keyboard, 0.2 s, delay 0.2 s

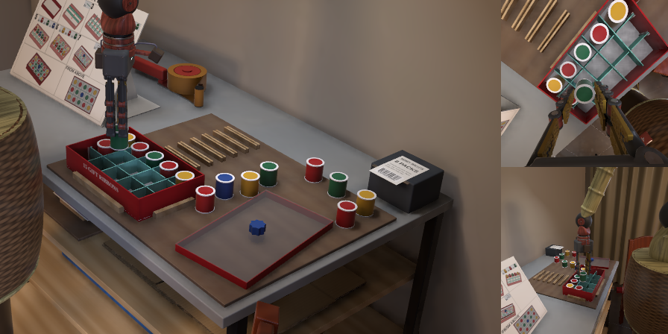R -233 783 1574, 0 100 0, -5 0 -100, 39. Base. Camera 913, 3 49 87, 100 -7 0

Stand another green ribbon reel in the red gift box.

> d1 f23 x9
